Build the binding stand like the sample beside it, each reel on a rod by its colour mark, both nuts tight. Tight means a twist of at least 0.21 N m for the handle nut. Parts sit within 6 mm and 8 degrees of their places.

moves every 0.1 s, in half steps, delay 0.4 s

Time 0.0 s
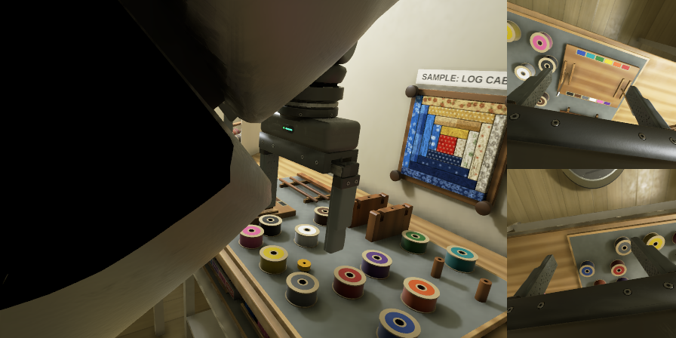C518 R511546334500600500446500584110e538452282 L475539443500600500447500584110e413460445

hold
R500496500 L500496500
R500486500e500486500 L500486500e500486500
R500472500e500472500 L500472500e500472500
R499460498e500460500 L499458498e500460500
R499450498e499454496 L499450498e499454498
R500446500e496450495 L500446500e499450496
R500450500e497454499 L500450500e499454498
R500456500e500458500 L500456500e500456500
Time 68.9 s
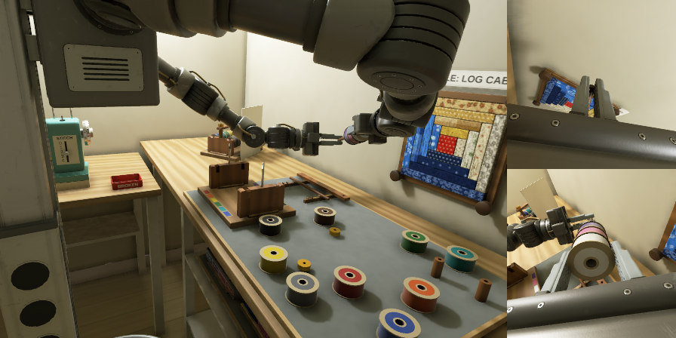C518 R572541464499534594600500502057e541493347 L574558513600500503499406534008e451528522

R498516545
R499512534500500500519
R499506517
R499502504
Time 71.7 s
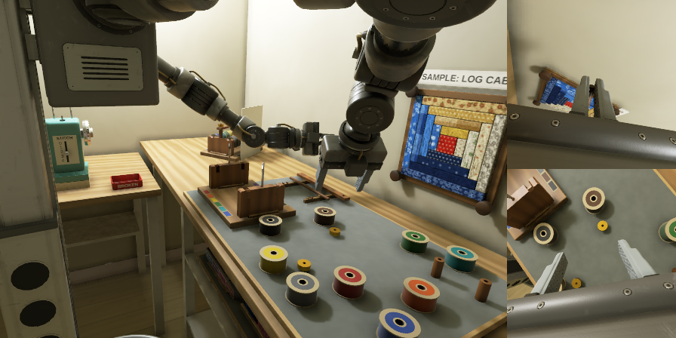C518 R543563403500588548600499503076e528478316 L574558513600500503499406534008e451528522

R446562408464500499500e504512507
R451566417466500501500
R465558440473498501500
R479546463481500500500
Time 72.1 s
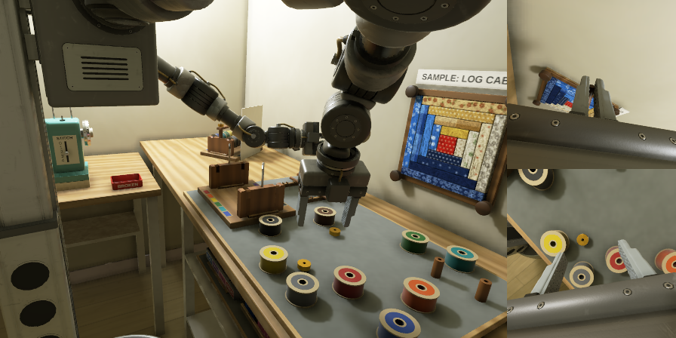C518 R530575380500598521600499504076e524479311 L574558513600500503499406534008e451528522

R490528484489500499500
hold
hold
R500498500
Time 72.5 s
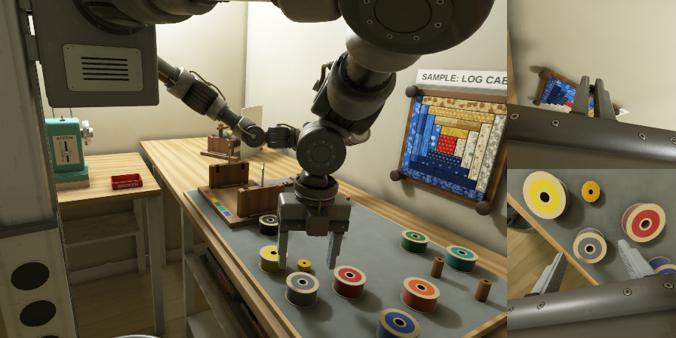C518 R522587367500600502600500504076e527483315 L574558513600500503499406534008e451528522

hold
R500512500
R500538500
R500552500
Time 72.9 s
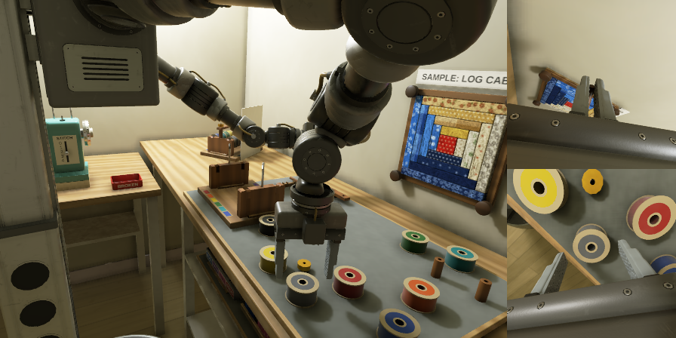C518 R522588366500600500600500504076e527484316 L574558513600500503499406534008e451528522

R500550500
R500534500
hold
R498502501
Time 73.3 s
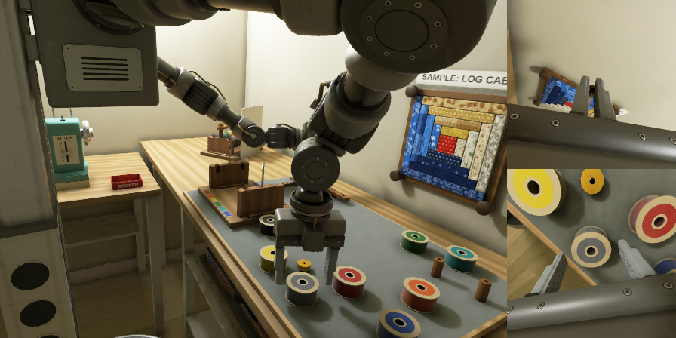C518 R522593366500600500600500504076e528486317 L574558513600500503499406534008e451528522

hold
R498500501500500500470
hold
R500502500
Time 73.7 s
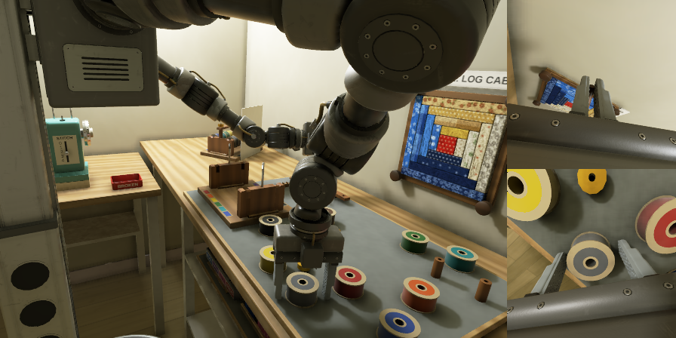C518 R522599366500600500600500504076e529490319 L574558513600500503499406534008e451528522

hold
hold
hold
hold
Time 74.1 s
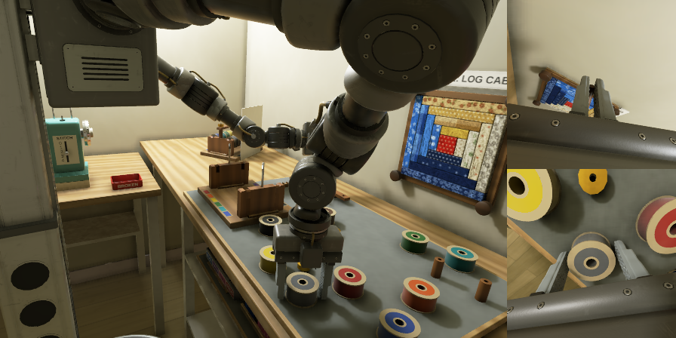C518 R522599366500600500600500504057e529490319 L574558513600500503499406534008e451528522

hold
R505470509506500500500
R511442520513500500500
R524422540523500501500
R538420561532500500500
R550422578536500501500e485466475
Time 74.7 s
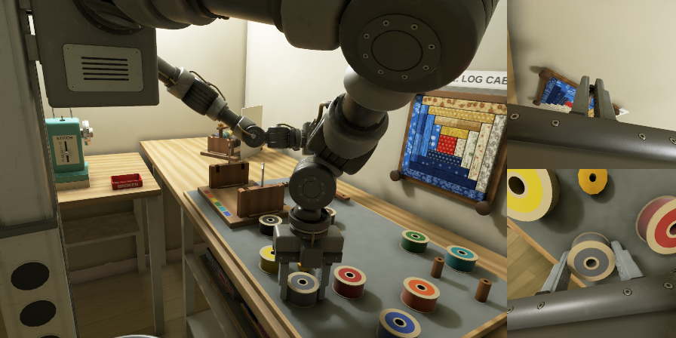C518 R522599366500600500600500504057e529490319 L574558513600500503499406534008e451528522

R554428585536500501500
R557434586536502501500
R557436586536502501500
R555438587536500501500
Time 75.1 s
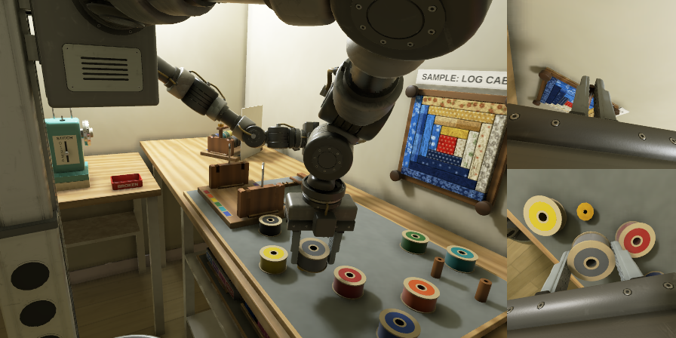C518 R528583376500598518600499504057e524484312 L574558513600500503499406534008e451528522

R555440589536500501500
R556440591536500501500
R556442591536500501490
R557442593536500501490
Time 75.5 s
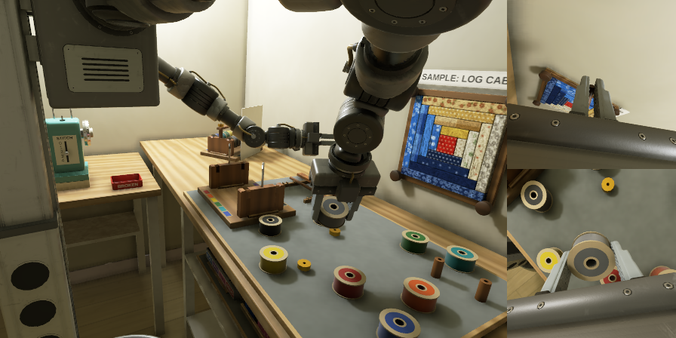C518 R539570393500591541600499503057e524480311 L574558513600500503499406534008e451528522

R557444593536502501490e524504534
R554446592536502501500e529506541
R555448593538502500500e527512544
R553450594536502501500
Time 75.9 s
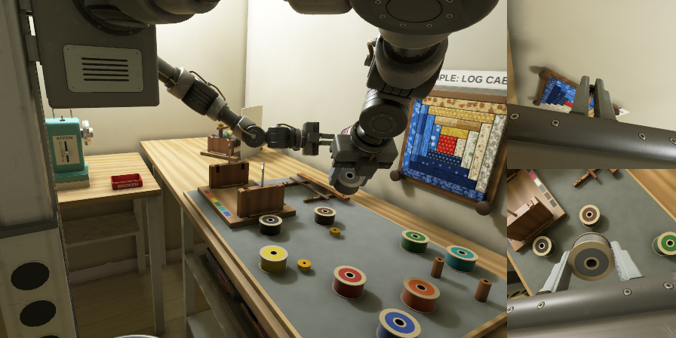C518 R552556415499576565600499503055e528480316 L574558513600500503499406534008e451528522

R552454597536500501500
R548458598536500501500
R543466595534502501500
R530480576527502499500
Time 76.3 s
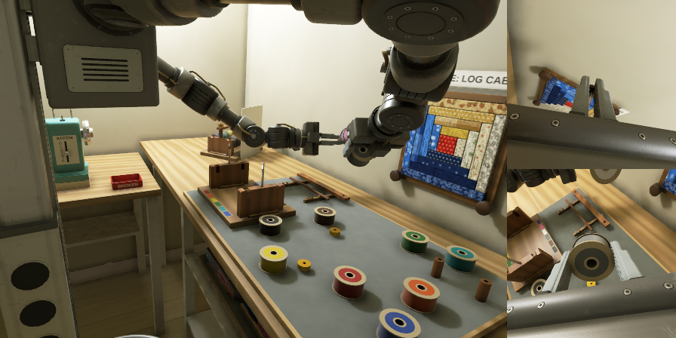C518 R563546434499557582600500502055e534482325 L574558513600500503499406534008e451528523

R517492556519502500500
R505500528
R499500511504500501500
R500500500502500499500
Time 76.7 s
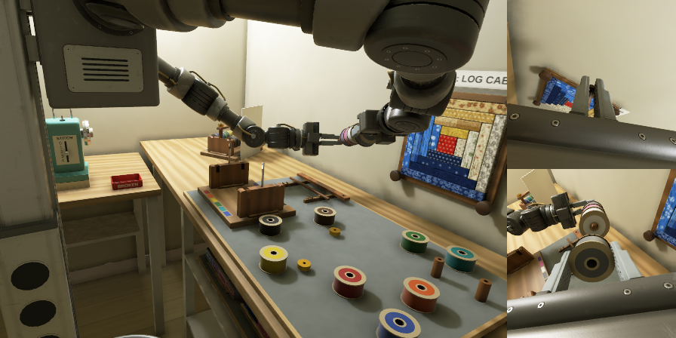C518 R572539453498537593600500502055e539489338 L574558513600500503499406534008e451528522

hold
hold
R497496499506500500500
R497492499511500501500
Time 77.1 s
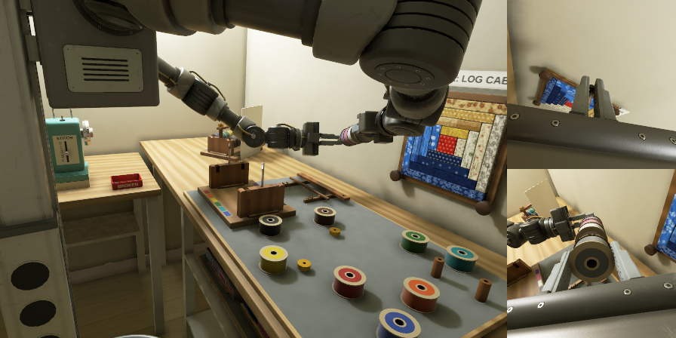C518 R573539456498532595600500502055e539492341 L574558513600500503499406534008e451528522

R499492496513500500500
R501494497511500501500
R499498498506500500500
hold
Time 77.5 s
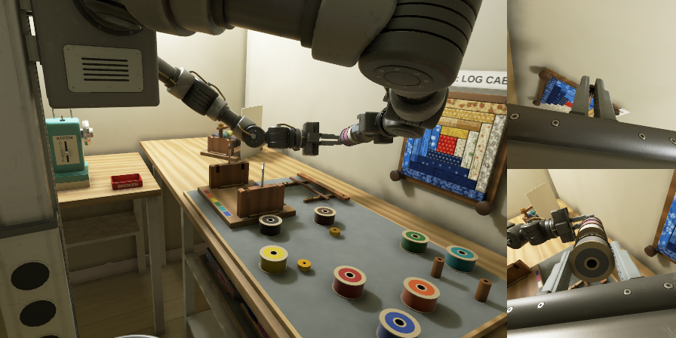C518 R572538456498529596600500502055e539493340 L574558513600500503499406534008e451528522

hold
hold
R499506522
R500514542
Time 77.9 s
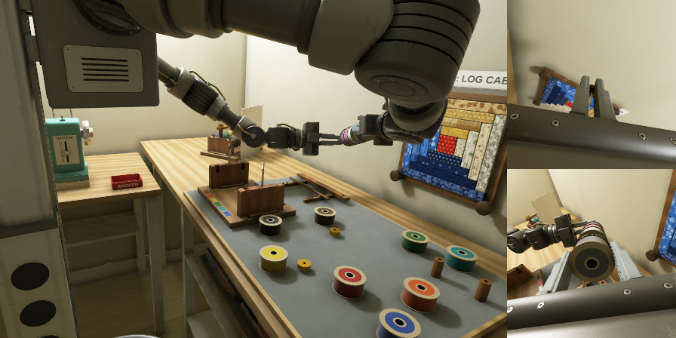C518 R573537456498524597600500502055e538495340 L574558513600500503499406534008e451528522

R498514543
R499508528
R499502511
hold
hold
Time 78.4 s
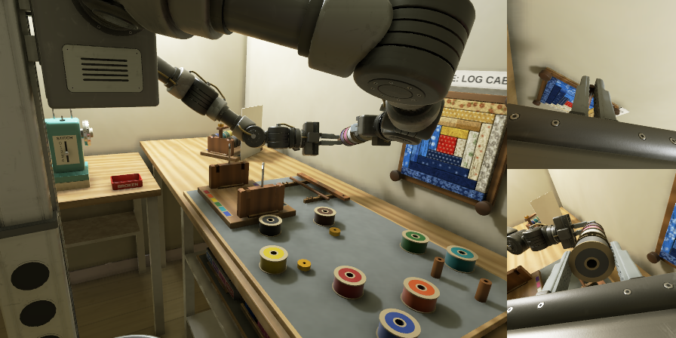C518 R572539461498524597600500502055e540497345 L574558513600500503499406534008e451528522

hold
hold
R499506522
R499512540
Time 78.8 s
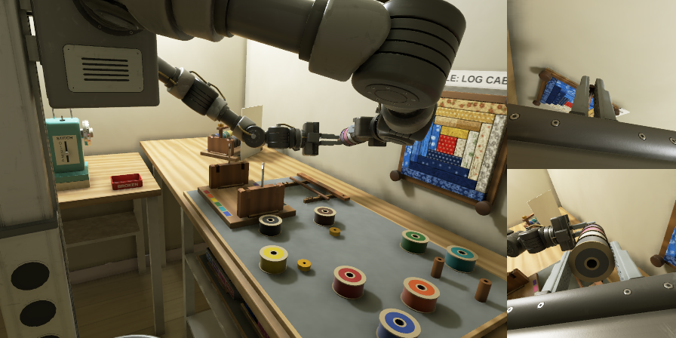C518 R572540463498524597600500502055e540497346 L574558513600500503499406534008e451528522

R498514545
R499512534500500500521
R499506517
R497502505
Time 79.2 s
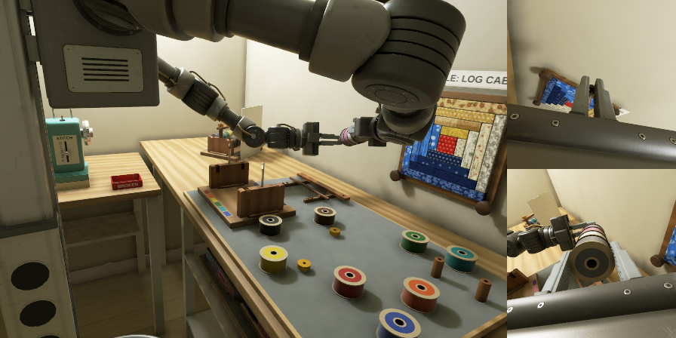C518 R572540464498524597600500502055e540498347 L574558513600500503499406534008e451528522

hold
hold
R500500500
hold
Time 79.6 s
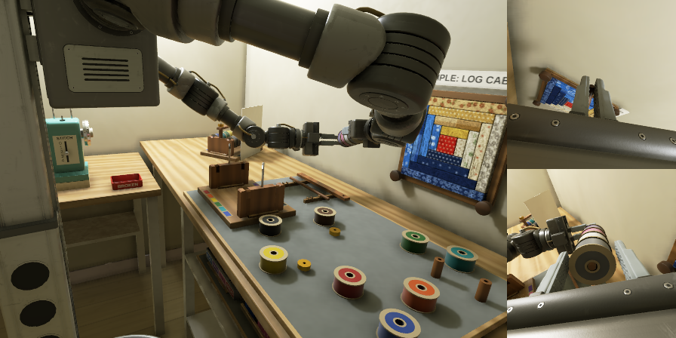C518 R572543472498524597600500502074e541500354 L574558513600500503499406534008e451528522

hold
hold
R498492475497500499500
R498488450491500499500
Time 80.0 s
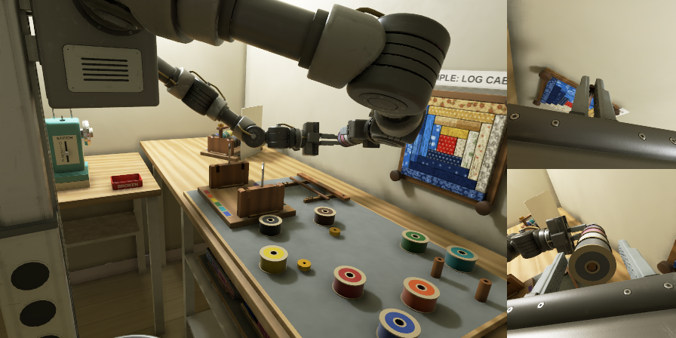C518 R572543472498524597600500502076e541500354 L574558513600500503499406534008e451528522

R491498442481500500500
R480516448468500500500
R473534458462500500500e505446484
R471542465460500499500e508452497
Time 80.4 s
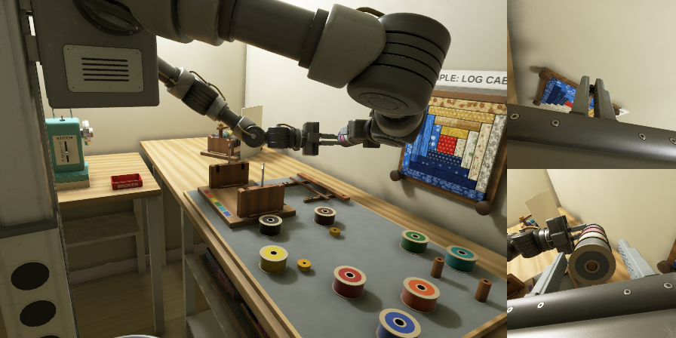C518 R572543470498525597600500502076e541500352 L574558513600500503499406534008e451528522

R469548470460500499500
R470550472460498499500
R468550473460498499500
R468550475460500499500
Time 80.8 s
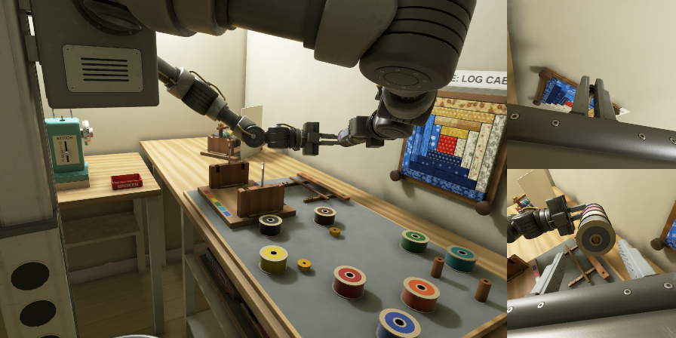C518 R569545459499542591600500502076e541491345 L574558513600500503499406534008e451528522

R470552479460500499500
R470552479460498499500
R472552480460498501500
R472552480460500501500
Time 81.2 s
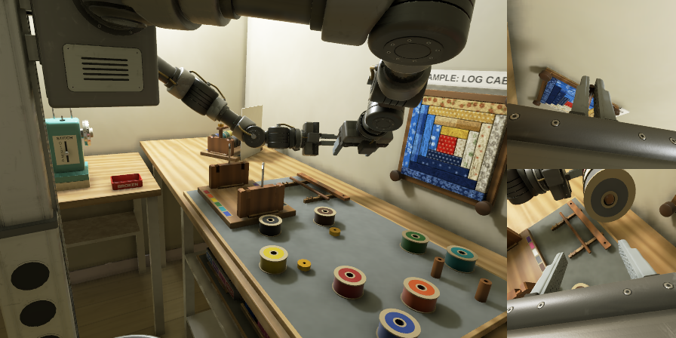C518 R563555453499566575600499502076e542484347 L574558513600500503499406534008e451528522

R472552480460500499500
R474552479460500499500
R475552481461500498500
R475552483460498499500
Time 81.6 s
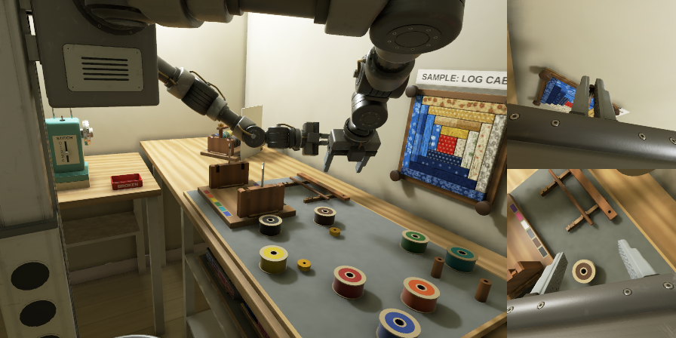C518 R557566449499584554600499503076e545481356 L574558513600500503499406534008e451528522

R480550484462498500500
R483548487464500499500
R488540489470500499500e488508578
R494526494478500499500
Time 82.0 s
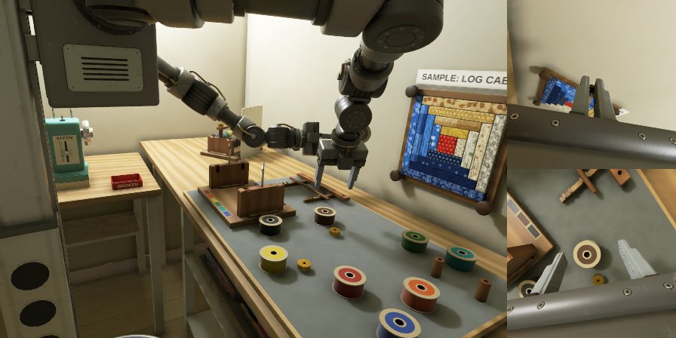C518 R552577445500596529600500503076e546480371 L574558513600500503499406534008e451528522

R499512496489500499500
hold
hold
hold
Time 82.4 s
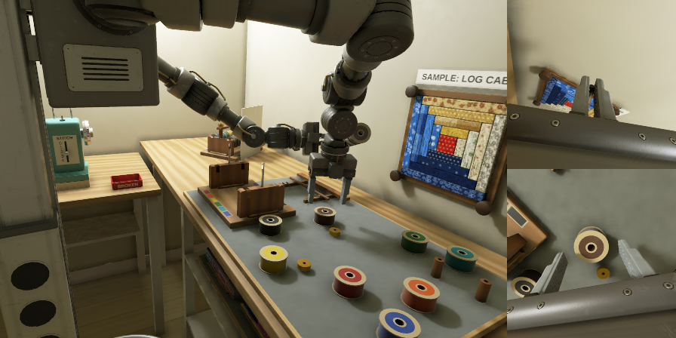C518 R548587442500600505600500504076e544482388 L574558513600500503499406534008e451528522

hold
hold
hold
R498498501
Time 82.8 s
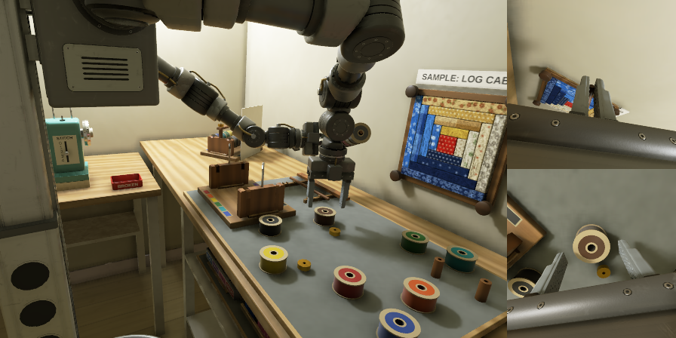C518 R548588441500600500600500504076e543483392 L574558513600500503499406534008e451528522

hold
hold
hold
R500526500
